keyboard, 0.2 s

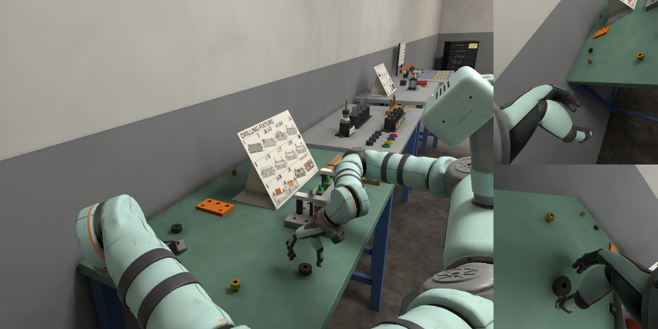R 127 544 771, 0 100 1, -86 0 51, 58, tips 13 4 105, 20 75 106, 5 74 105. L -208 397 476, 0 100 0, 49 0 -87, 40, tips 13 -13 105, 20 -66 105, 6 -66 105. Base. Camera 589, -1 34 94, 100 4 0

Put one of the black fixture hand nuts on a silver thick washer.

R> a1 f12 x8 thumb 0 2 0 index 0 -2 0 middle 0 -2 0
